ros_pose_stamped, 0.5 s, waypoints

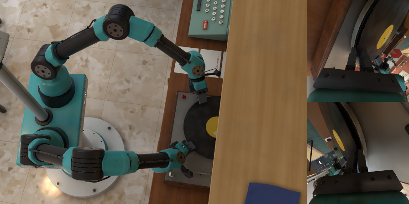R 684 -167 949, 62 51 -60, -47 -38 -80, 7. L 734 58 948, 22 -64 -73, 25 -69 68, 13. Camera 651 -642 2723, -7 36 -93, 100 4 -6
right_pose: {position: {x: 0.6841, y: -0.1668, z: 0.9489}, orientation: {x: -0.809, y: 0.383, z: -0.190, w: 0.403}}
right_gripper: {position: 0.0069}
left_pose: {position: {x: 0.7342, y: 0.0584, z: 0.9478}, orientation: {x: 0.917, y: 0.162, z: 0.059, w: 0.361}}
left_gripper: {position: 0.0135}

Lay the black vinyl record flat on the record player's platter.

right_pose: {position: {x: 0.6846, y: -0.1647, z: 0.9340}, orientation: {x: -0.811, y: 0.380, z: -0.190, w: 0.402}}
right_gripper: {position: 0.0054}
left_pose: {position: {x: 0.7351, y: 0.0568, z: 0.9321}, orientation: {x: 0.918, y: 0.165, z: 0.064, w: 0.356}}
left_gripper: {position: 0.0106}
